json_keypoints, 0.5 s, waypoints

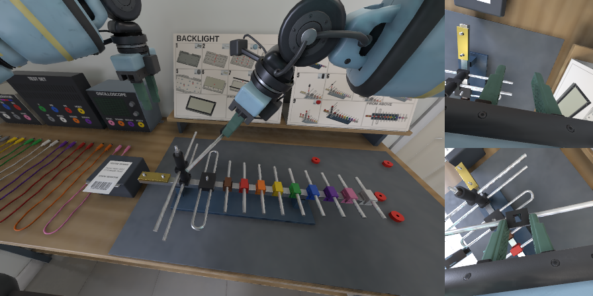R 505 15 232, 18 45 -87, 91 -41 -2, 31. L 590 248 247, 0 -1 -100, 100 -1 0, 40. Base. Camera 211 8 428, 74 7 -67, 10 -99 0
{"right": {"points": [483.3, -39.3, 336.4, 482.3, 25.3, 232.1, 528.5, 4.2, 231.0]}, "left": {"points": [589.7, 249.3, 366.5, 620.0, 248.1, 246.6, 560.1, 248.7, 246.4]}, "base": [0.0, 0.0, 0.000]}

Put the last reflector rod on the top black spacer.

{"right": {"points": [447.9, 55.1, 343.2, 439.2, 127.3, 247.2, 459.2, 126.8, 247.1]}, "left": {"points": [589.3, 249.5, 366.6, 619.6, 248.1, 246.8, 559.8, 248.7, 246.5]}}
